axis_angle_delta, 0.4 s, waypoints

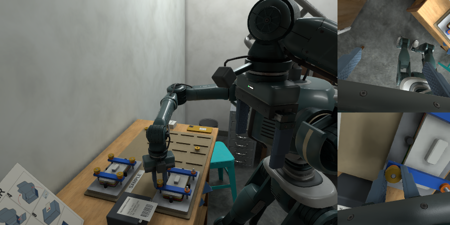R 475 -55 75, 0 0 -100, -100 -9 0, 25. L 331 302 435, 0 0 -100, 0 -100 0, 110. Base. Camera 549 627 649, -16 -91 -39, -98 18 -3

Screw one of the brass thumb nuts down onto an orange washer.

right position: -0.1 -0.4 0.0; rotation: -0.01 0.00 -1.00 49.5; gripper: 2.3
left position: 0.0 -0.1 0.0
base: 0.0 0.0 0.0
